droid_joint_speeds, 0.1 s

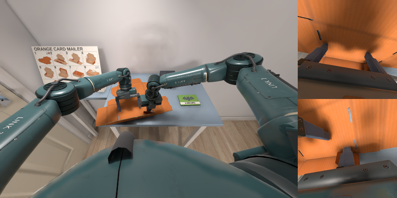R joints 85 30 -109 98 -95 63 -112, 438 -81 24, 1 13 -99, 4 -99 -12, 0. L joints 77 -1 -102 39 -71 92 -140, 487 28 18, -44 -1 -90, 2 -100 0, 110. Torso joints 440. Base. Head -11 49. Camera 104 -16 515, 65 -13 -75, -20 -98 0

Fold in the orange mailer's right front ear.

[0.00, -0.02, 0.00, 0.03, -0.02, 0.00, 0.05, 1.00, 0.00, 0.00, 0.00, 0.00, 0.00, 0.00, 0.00, 0.00, 0.000, 0.000, 0.000, 0.00, 0.00, 0.00]
